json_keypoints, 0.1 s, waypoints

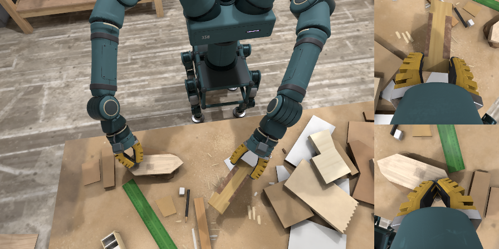R 730 -435 47, 53 23 -82, 39 -92 0, 0. L 804 -101 69, 48 -53 -70, -74 -67 0, 47. Camera 1000 -258 729, -48 1 -88, 12 99 -6
{"right": {"points": [666.1, -462.0, 145.0, 726.1, -425.7, 47.1, 733.9, -444.1, 47.1]}, "left": {"points": [746.8, -37.5, 154.0, 779.2, -123.1, 69.4, 828.8, -78.1, 69.4]}}

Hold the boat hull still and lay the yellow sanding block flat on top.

{"right": {"points": [666.7, -462.3, 136.4, 725.9, -425.7, 38.2, 733.8, -444.0, 38.1]}, "left": {"points": [697.7, -114.6, 188.3, 750.4, -185.0, 103.4, 778.8, -148.5, 103.4]}}
